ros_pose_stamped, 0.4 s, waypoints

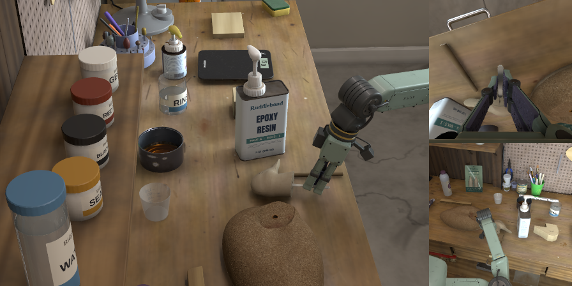R 642 -214 941, 30 -3 -95, 28 96 6, 8. Base. Camera 952 1032 1980, -5 -80 -59, -100 7 0
pose: {position: {x: 0.6421, y: -0.2138, z: 0.9411}, orientation: {x: 0.144, y: 0.977, z: 0.007, w: 0.155}}
gripper: {position: 0.0084}
base: {forward: 0.0000, left: 0.0000, turn_left: 0.000}

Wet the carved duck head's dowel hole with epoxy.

pose: {position: {x: 0.6425, y: -0.2157, z: 0.9431}, orientation: {x: 0.143, y: 0.978, z: 0.008, w: 0.153}}
gripper: {position: 0.0002}
base: {forward: 0.0001, left: 0.0000, turn_left: 0.000}
